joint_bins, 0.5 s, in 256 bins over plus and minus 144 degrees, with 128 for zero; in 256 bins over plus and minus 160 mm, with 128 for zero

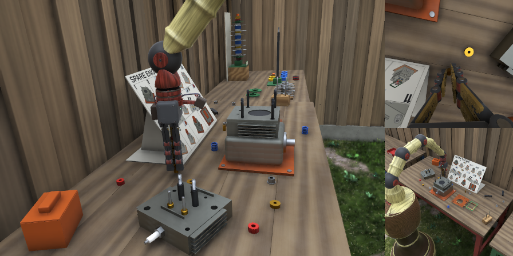R joints -8 51 23 65 0 41 -6, 737 101 38, 0 0 -100, -23 97 0, 9. Torso joints 269. Base. Camera 446 755 381, 32 -89 -33, -95 -31 -7

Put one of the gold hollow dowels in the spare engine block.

129 115 130 138 128 129 130 14 128 128 128 128
